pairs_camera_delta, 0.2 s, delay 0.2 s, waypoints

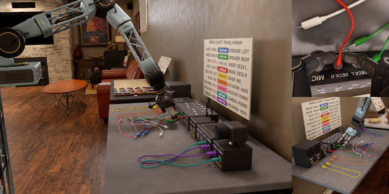R 161 120 1524, 43 82 39, -17 -35 92, 12, tips 0 -20 159, 30 121 160, 0 15 161, -30 125 156. Camera 469, -3 -98 -20

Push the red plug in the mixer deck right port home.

position x=-3 y=+7 z=+1 rotation rx=+5.3 ry=-2.3 rz=+0.9 grip=-2 thumb thumb_x=+0 thumb_y=+2 thumb_z=-1 index index_x=+0 index_y=+3 index_z=-3 middle middle_x=+0 middle_y=+1 middle_z=+0 ring ring_x=+0 ring_y=+0 ring_z=+0
